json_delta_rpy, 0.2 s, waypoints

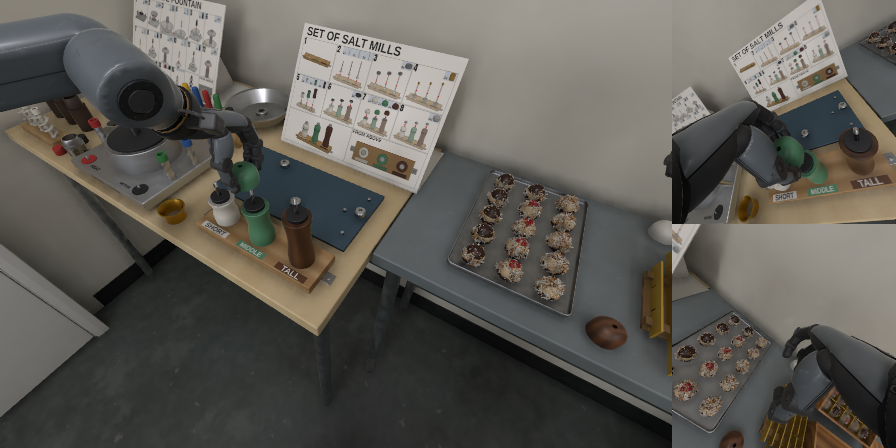R 440 -458 1105, 0 -1 -100, 88 -48 1, 29, tips 17 15 108, 27 77 109, 6 44 74, -13 40 67. L 540 153 1054, -3 -9 -100, -95 30 0, 43, tips 17 -15 124, 26 -74 125, 6 -75 125, -13 -42 57. Base. Head 0 49. Camera 128 1 1392, 66 0 -75, 0 -100 0

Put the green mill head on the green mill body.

{"right": {"position": {"x": 0.0, "y": -0.6, "z": -0.4}, "thumb": {"thumb_x": 0.4, "thumb_y": -0.8, "thumb_z": 0.0}, "index": {"index_x": 0.3, "index_y": 0.9, "index_z": -0.1}, "middle": {"middle_x": 0.0, "middle_y": 0.1, "middle_z": -0.4}, "ring": {"ring_x": 0.0, "ring_y": 0.0, "ring_z": 0.1}}, "left": {"position": {"x": 0.2, "y": -0.7, "z": 0.0}, "rotation": {"roll": 0.2, "pitch": 0.2, "yaw": -0.1}, "grip": 0.30, "thumb": {"thumb_x": 1.5, "thumb_y": -16.4, "thumb_z": -1.9}, "index": {"index_x": -0.9, "index_y": 7.5, "index_z": -1.2}, "middle": {"middle_x": 0.0, "middle_y": 9.6, "middle_z": -2.3}, "ring": {"ring_x": 0.1, "ring_y": 0.0, "ring_z": -0.1}}}
